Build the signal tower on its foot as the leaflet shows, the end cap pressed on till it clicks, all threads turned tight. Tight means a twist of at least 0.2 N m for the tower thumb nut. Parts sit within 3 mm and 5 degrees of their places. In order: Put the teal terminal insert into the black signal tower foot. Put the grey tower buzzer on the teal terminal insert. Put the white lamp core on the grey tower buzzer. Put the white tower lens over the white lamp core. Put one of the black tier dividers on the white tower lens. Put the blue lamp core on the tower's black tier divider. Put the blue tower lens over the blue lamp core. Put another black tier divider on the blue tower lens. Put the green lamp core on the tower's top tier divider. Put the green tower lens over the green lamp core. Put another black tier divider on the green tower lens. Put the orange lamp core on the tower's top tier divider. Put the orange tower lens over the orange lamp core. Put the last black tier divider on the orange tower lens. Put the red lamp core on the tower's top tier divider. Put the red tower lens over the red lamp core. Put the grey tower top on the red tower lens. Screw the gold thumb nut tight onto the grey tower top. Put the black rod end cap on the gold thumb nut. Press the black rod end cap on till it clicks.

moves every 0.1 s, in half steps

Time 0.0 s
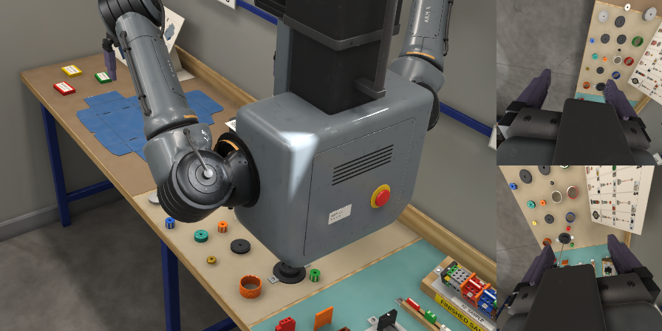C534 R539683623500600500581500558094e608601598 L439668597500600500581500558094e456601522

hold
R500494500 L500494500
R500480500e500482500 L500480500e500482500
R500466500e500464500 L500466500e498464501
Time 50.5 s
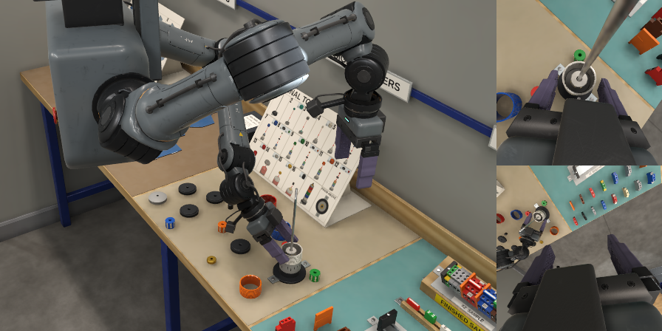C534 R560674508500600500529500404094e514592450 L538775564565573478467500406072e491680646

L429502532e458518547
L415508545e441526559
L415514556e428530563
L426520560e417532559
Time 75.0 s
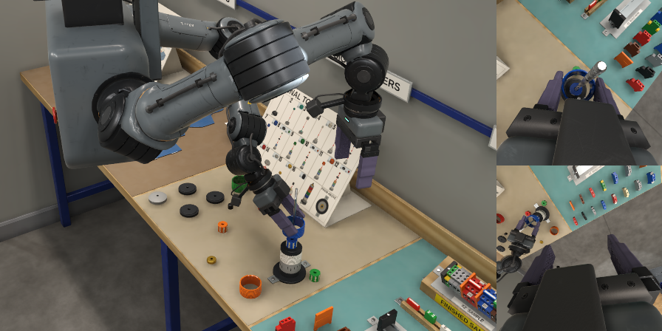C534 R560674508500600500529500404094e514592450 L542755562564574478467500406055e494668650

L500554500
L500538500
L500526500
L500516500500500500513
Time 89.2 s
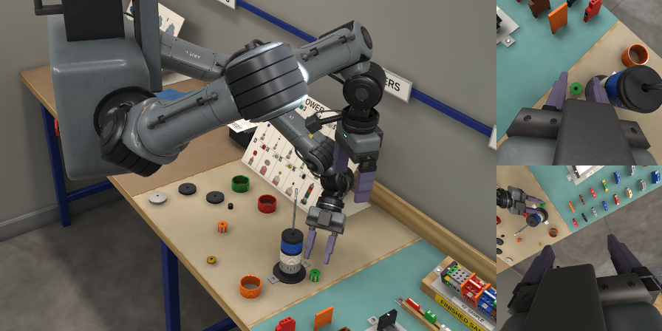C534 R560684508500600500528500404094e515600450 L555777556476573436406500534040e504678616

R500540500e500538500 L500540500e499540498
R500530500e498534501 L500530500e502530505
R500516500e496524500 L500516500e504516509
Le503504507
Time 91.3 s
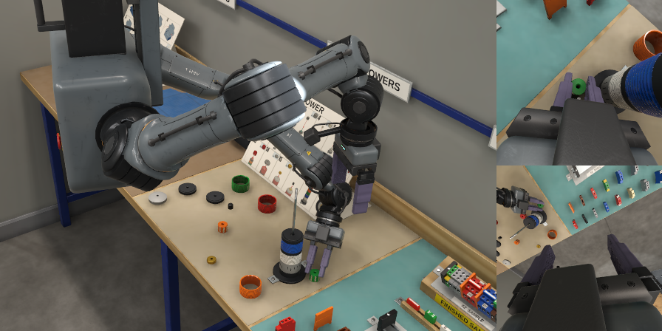C534 R560689508500600500529500404094e514607450 L555788556476573436406500535025e503690612

L500470500
L501444502
L501420502
L500404500
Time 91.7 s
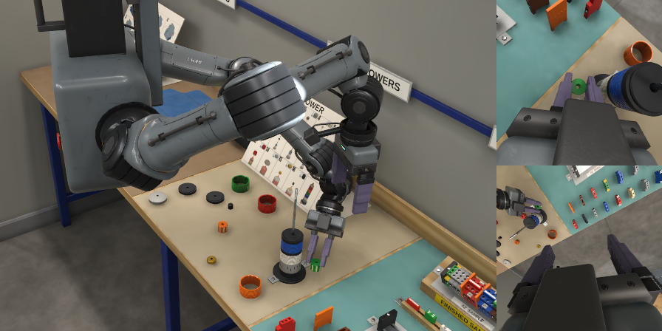C534 R560689508500600500529500404094e514607450 L555776556477574436406500535025e506679621

L500396500
L500394500500496500500
L502394499500490500500
L502398499499480503500
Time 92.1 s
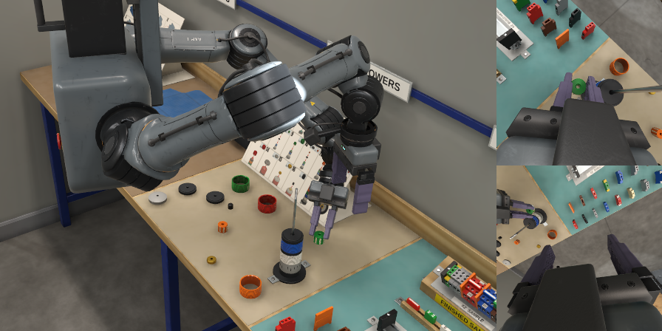C534 R560689508500600500529500404094e514607450 L555753556480574436405501531025e506662632

L501404497499472503500e480444564
L501420497500466500500
L504438498500464500500
L504450498498464501500
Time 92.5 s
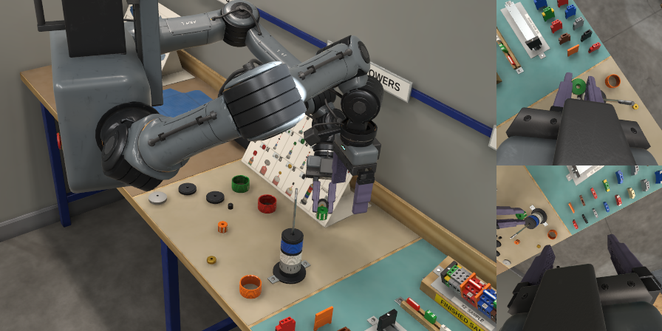C534 R560689508500600500529500404094e514607450 L556735555496574433400500507025e501652645

L504456498500466500500
L504462500500466500500
L504468500500464500500
L504472500500464500500e484486523
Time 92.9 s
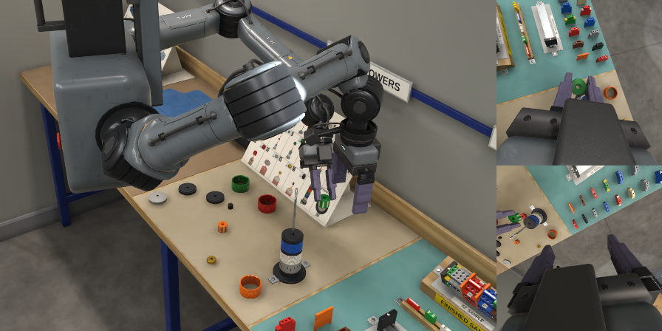C534 R560689508500600500529500404094e514607450 L556726555514574434402500479025e496650653

L504472500500464500500
L503474501500464500500
L501474502500464500500
L499478503500464500500
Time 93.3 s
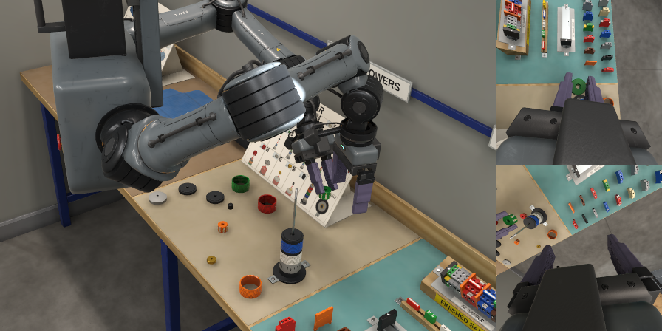C534 R560689508500600500529500404094e514607450 L557720555532574440412500453025e493648656

L499478503499464498500
L495480504500466500500
L494482505500466500500e503482492
L492486506500470500500e504480489
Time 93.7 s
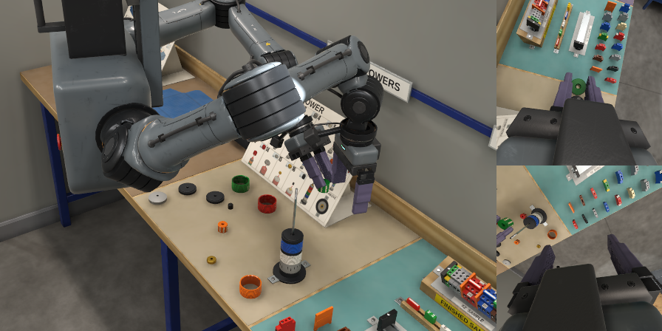C534 R560689508500600500529500404094e514607450 L556716556545573449425500433025e493645657

L490490507500474500500
L487494506500476500500
L487496506502478499500
L485498507502478499500
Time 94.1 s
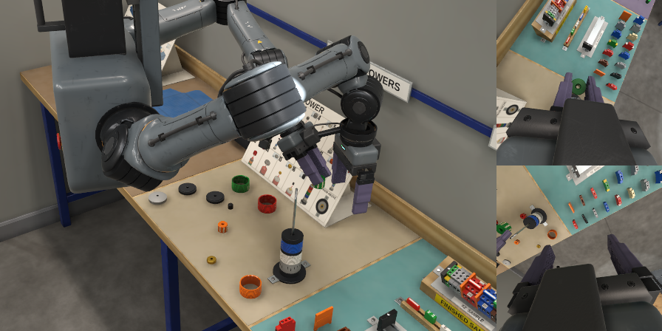C534 R560689508500600500529500404094e514607450 L554714558556573461442500419025e494643655

L482500508500478500500
L474504510501478502500
L468510512501478502500
L466514511500480500500e509488481
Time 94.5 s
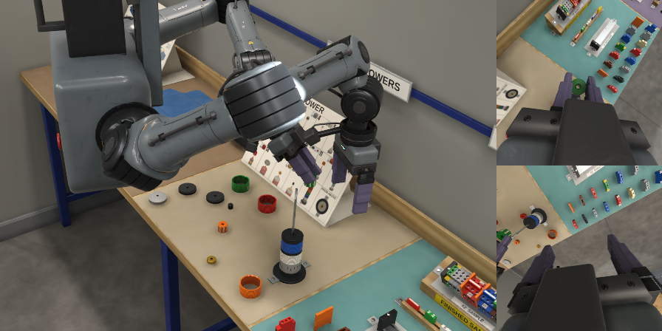C534 R560689508500600500529500404094e514607450 L548715560561573471457500410025e495641651

L464516512500482500500
L474512510500486500500
L485508505500492500500
L493504503
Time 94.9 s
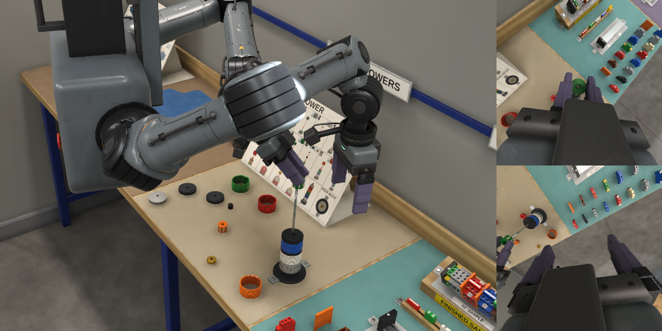C534 R560689508500600500529500404094e514607450 L542717562564573477466500406025e497640648

hold
hold
hold
L500506500
L497514499
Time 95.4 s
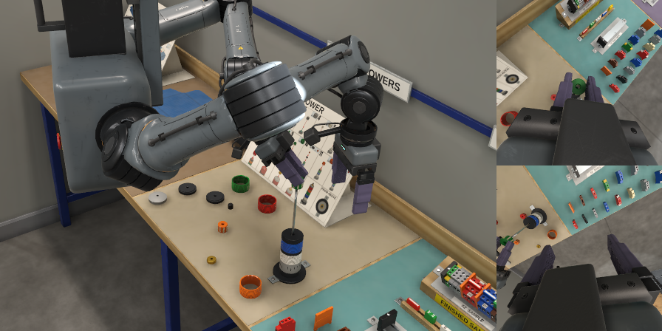C534 R560689508500600500529500404094e514607450 L542718562564573477466500406025e497640648

L497522499
L500532500
L500552500
L500570500e510546498
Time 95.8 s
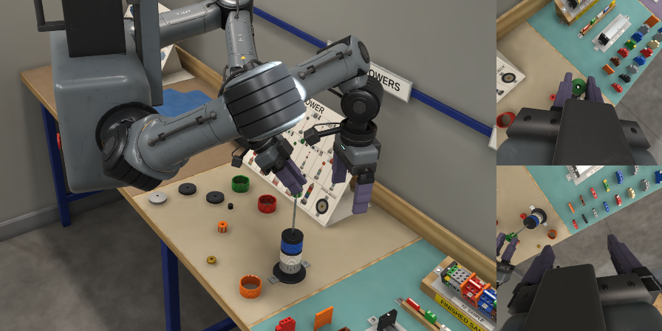C534 R560689508500600500529500404094e514607450 L542726562564573477467500406025e498646648

L499586498500500500500e509554496
L500592500e505558498
L500582500
L498568501
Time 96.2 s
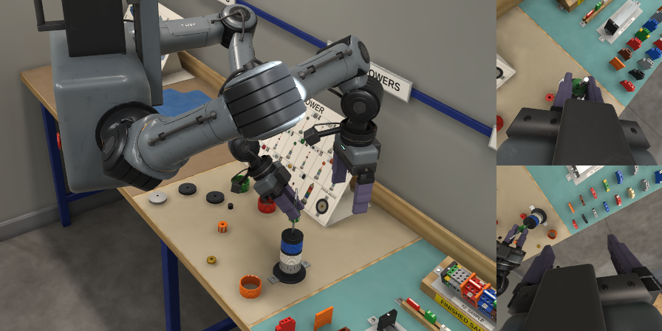C534 R560689508500600500529500404094e514607450 L542745562564573477467500406026e500658648

L498554501
L501538502e500518496
L500524500
L500514500500500500515
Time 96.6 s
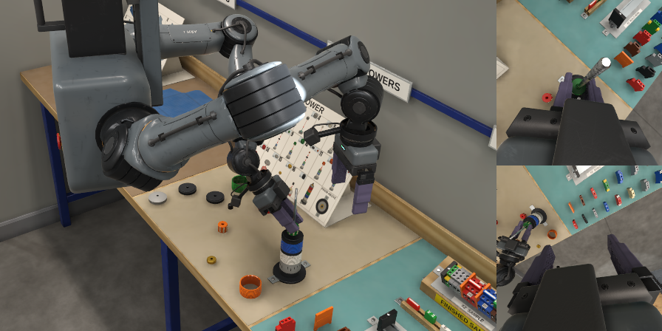C534 R560689508500600500529500404094e514607450 L542754562564573477467500406025e500664647

L500508500
hold
hold
hold
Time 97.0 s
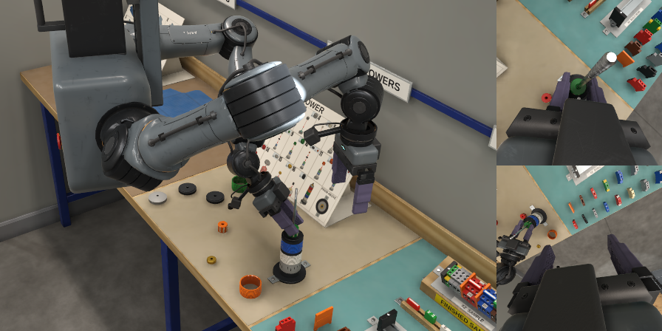C534 R560689508500600500529500404094e514607450 L542755562564573477467500406039e500664647

hold
hold
hold
L488500503500500500532
L474500510
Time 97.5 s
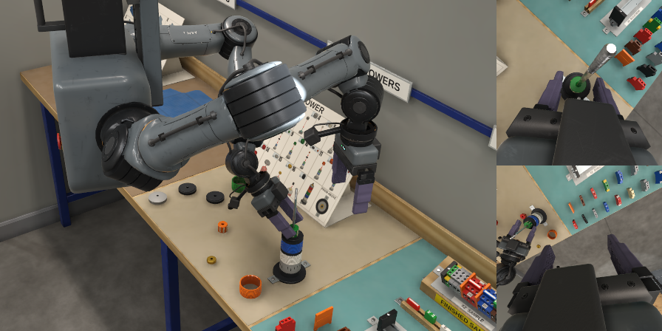C534 R560689508500600500529500404094e514607450 L541755563564573477467500406054e499664647

L452502519e489498520
L436502533e482494532
L435508555500498500500
L445516577500494500500e442516581
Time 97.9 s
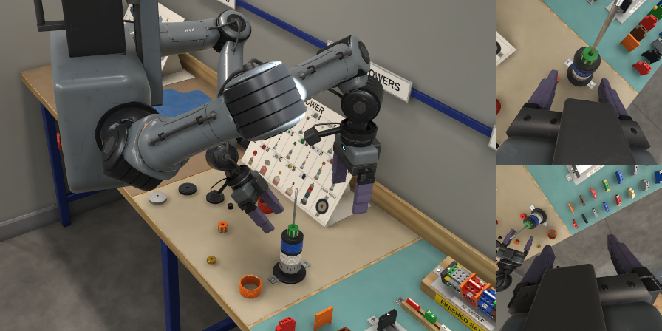C534 R560689508500600500529500404094e514607450 L527756573564573478468500405072e495664655

L460520591500492500500e414534602
L472522598500492500500e393538603
L479522599500492500500e382536593
L479524599500492500500e373538579
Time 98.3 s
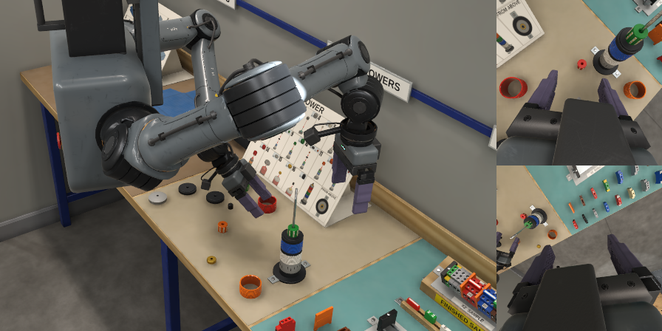C534 R560689508500600500529500404094e514607450 L521761594565574483475500403072e473672677

L478524598500494500500e367534566
L479524599499494498500e367526551
L480524601499492498500e374516537
L480524601502492499500e396498527
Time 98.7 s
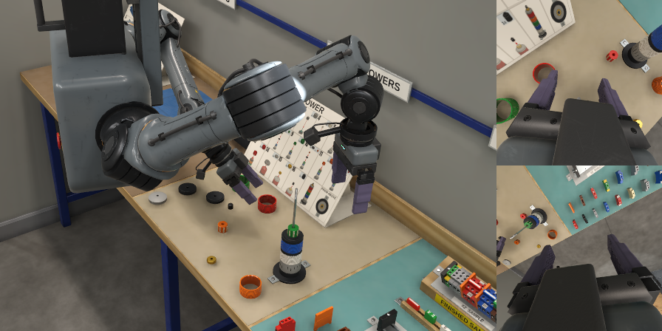C534 R560689508500600500529500404094e514607450 L516767617566573486480500402072e444677689

L481522599502492499500e412490518
L479522599500490500500e416486514
L479524599500490500500
L480524597500492500500
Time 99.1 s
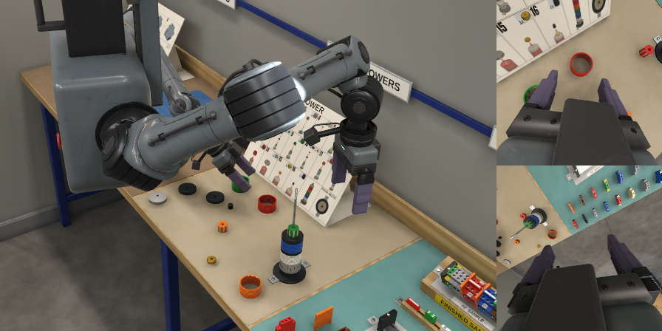C534 R560689508500600500529500404094e514607450 L513771636567573491486500401072e426674692

L481526590500492500500
L482530578500492500500
L488532560500494500500
L491530543500496500500
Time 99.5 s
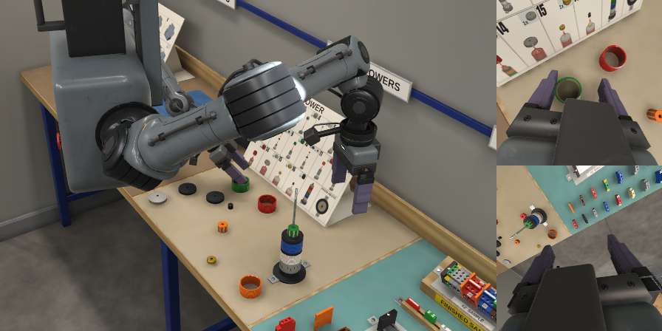C534 R560689508500600500529500404094e514607450 L509778655568573494492500400072e419673692

L494524527
L497516512500498500500
L500508504
hold
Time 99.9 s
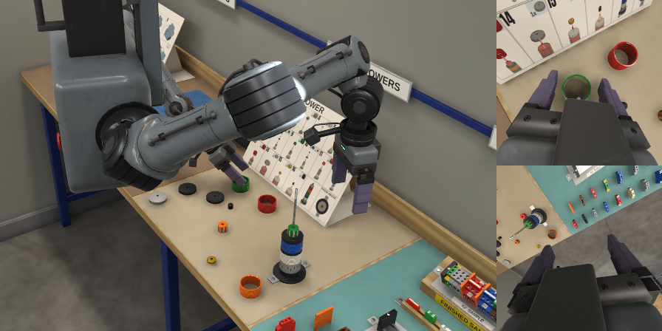C534 R560689508500600500529500404094e514607450 L508781657568573495493500400072e420674692

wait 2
L497506499
L496514500
L496524500
L498528501
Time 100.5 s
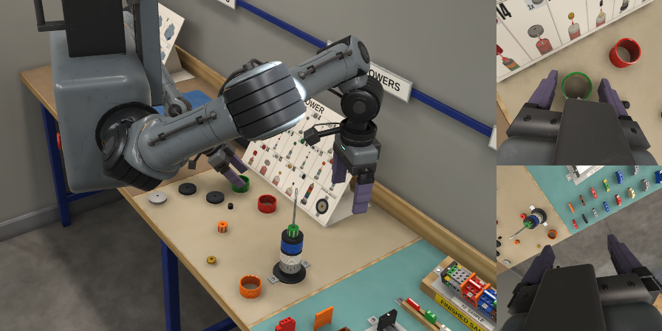C534 R560689508500600500529500404094e514607450 L508784657568573495493500400072e421675692

L500522500
L500514500500500500478e515504500
hold
L503502501
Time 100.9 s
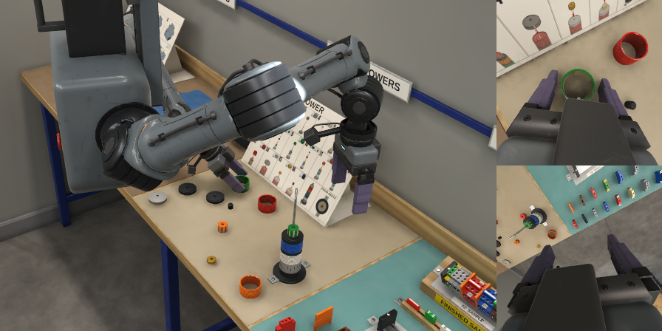C534 R560689508500600500529500404094e514607450 L508788657568573495493500400070e424677692

L500502500
hold
hold
L500502500500500500495
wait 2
L500488500
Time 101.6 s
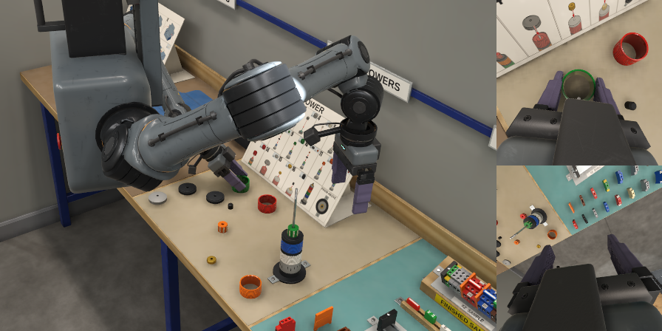C534 R560689508500600500529500404094e514607450 L508788657568573495493500400055e424677692

L499472498
L503448492
L509428481500502500500
L519424454500504500500
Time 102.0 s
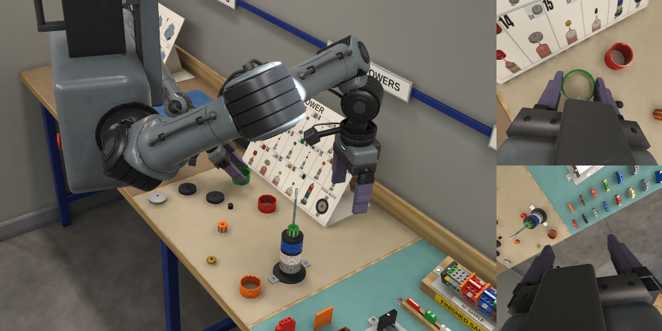C534 R560689508500600500529500404094e514607450 L508777655568573495492500400055e418672692

L525430434500506500500
L530434421500508500500
L532434420500508500500
L530436421500508500500e543492503
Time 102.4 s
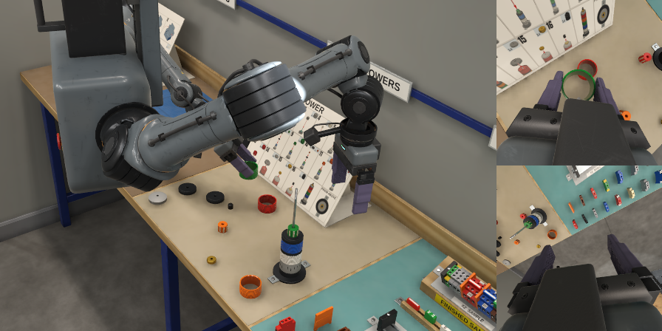C534 R560689508500600500529500404094e514607450 L514762639567573491487500401055e421670693

L530436421500508500500e555492500
L532436420500506500500
L531436418500506500500
L529436419500508500500
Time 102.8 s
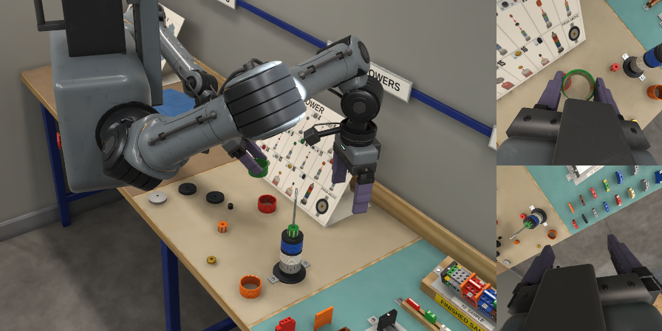C534 R560689508500600500529500404094e514607450 L521748621567573488482500402055e435669692

L530436421500508500500
L530436421500508500500e613466473
L531436418501506502500
L530436421501506502500
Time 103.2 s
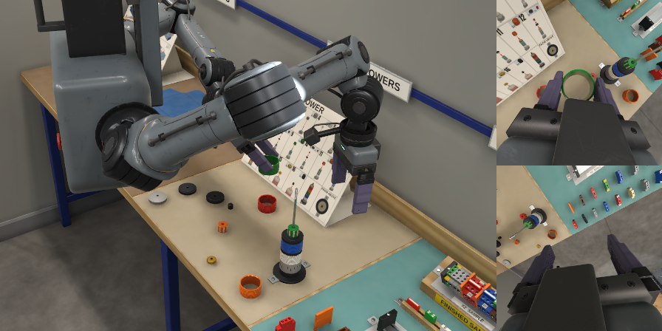C534 R560689508500600500529500404094e514607450 L527733603566573484476501403055e459662686

L530436421498506501500
L528438422498506501500
L530442421500506500500e588440428
L529454423500506500500
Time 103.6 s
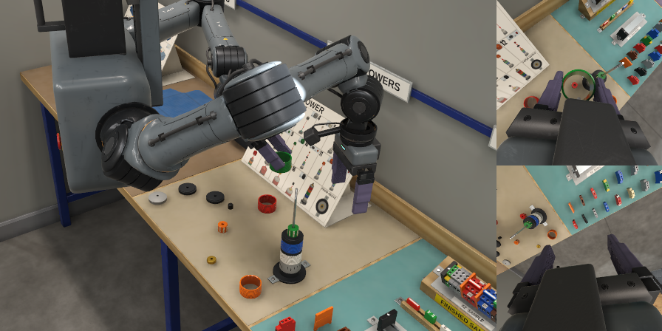C534 R560689508500600500529500404094e514607450 L534719585565573480471500404055e480651672

L525470429500506500500
L523486435
L522498437500502500500
L520508443500502500500
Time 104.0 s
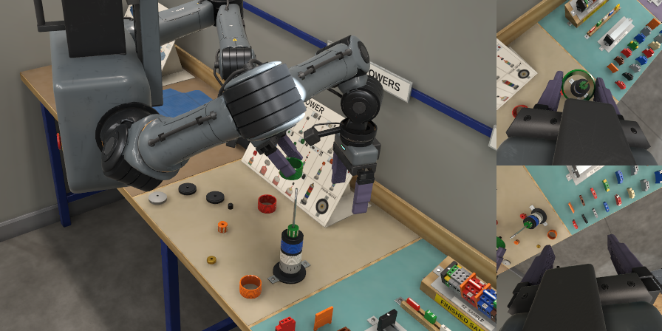C534 R560689508500600500529500404094e514607450 L539716570564573478468500405055e493647658

L516512453500502500500e531504456
L512510468e519500469
L509506481
hold
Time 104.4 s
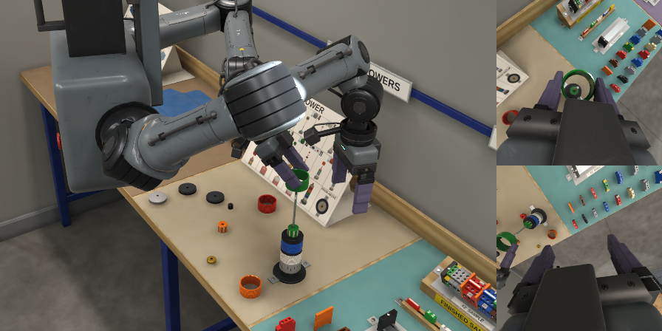C534 R560689508500600500529500404094e514607450 L542718563564573478467500406055e498647650

L499500498
hold
L500500500
L500502500
L500512500
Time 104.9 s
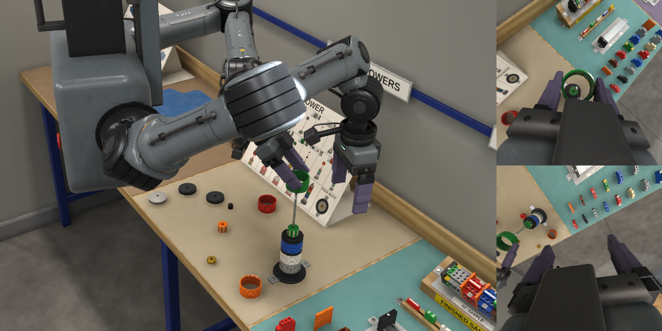C534 R560689508500600500529500404094e514607450 L542718562564573478467500406055e498648650

L500528500
L500554500
L500578500e503552503
L500592500e500562504
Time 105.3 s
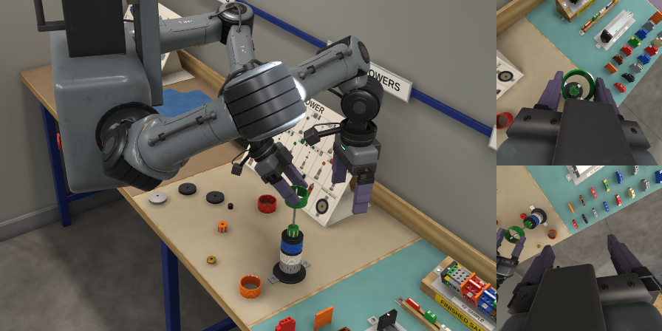C534 R560689508500600500529500404094e514607450 L542732562564573478467500406055e498656650

L498596501e496562506
L498590501
L500576500
L500558500
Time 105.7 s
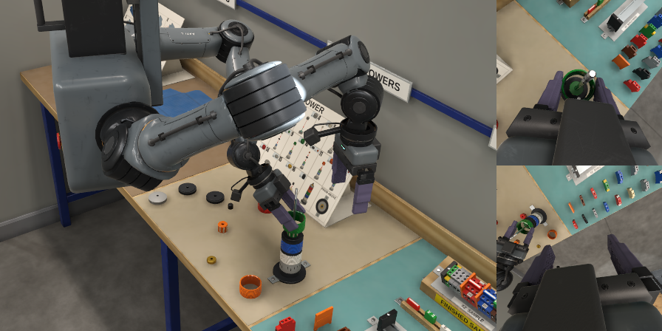C534 R560689508500600500529500404094e514607450 L542750562564573478467500405055e497668650

L498540501e498518501
L500526500e503504497
L500516500500502500513e499504498
L500508500
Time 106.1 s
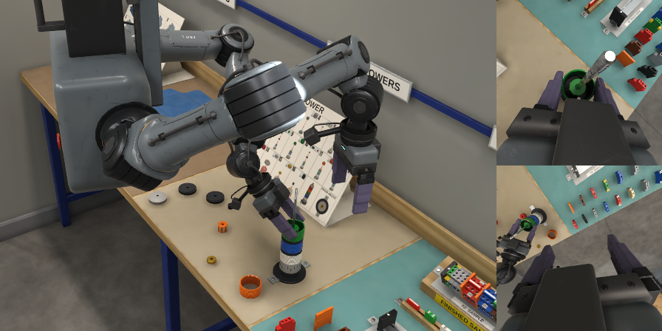C534 R560689508500600500529500404094e514607450 L542755562564573478467500406055e497671650

hold
hold
hold
hold
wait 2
